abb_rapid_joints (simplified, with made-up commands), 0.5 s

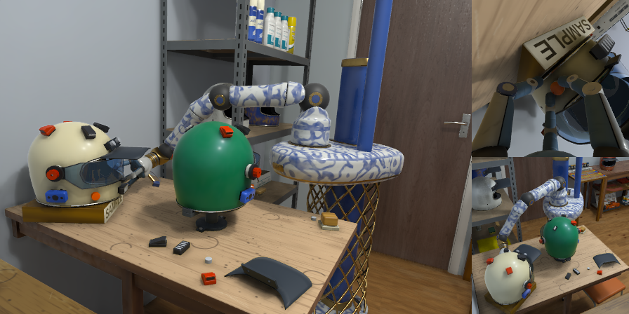R joints 35 86 -12 57 -71 -66 25, 705 -274 77, 87 38 -31, 16 37 91, 27, tips 0 -22 147, 20 11 148, -17 10 147. Torso joints 588. Base. Camera 908 915 429, -49 -84 -21, -87 49 5
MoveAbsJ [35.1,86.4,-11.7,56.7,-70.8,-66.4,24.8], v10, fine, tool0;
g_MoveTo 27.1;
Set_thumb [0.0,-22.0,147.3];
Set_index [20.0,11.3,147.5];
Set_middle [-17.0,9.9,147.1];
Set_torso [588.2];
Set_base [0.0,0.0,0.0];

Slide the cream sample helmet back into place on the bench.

MoveAbsJ [35.0,86.5,-11.6,56.4,-70.8,-66.4,25.0], v10, fine, tool0;
g_MoveTo 0.0;
Set_thumb [0.0,-4.4,138.4];
Set_index [-5.3,-2.7,131.5];
Set_middle [6.4,-3.7,130.4];
